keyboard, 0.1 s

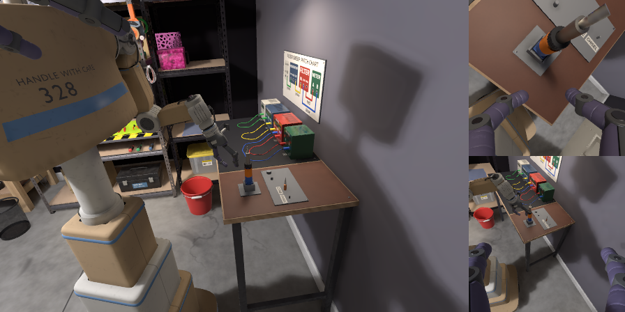R -170 -3 261, 41 54 73, 90 -11 -42, 126, tips 0 -74 146, 0 74 147. L -49 474 807, 39 92 0, 74 -31 -60, 43, tips 0 30 146, 0 -30 146. Base. Camera 1468, -3 48 88, 100 7 0

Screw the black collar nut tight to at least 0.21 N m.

L> a4 r3 s1 l1
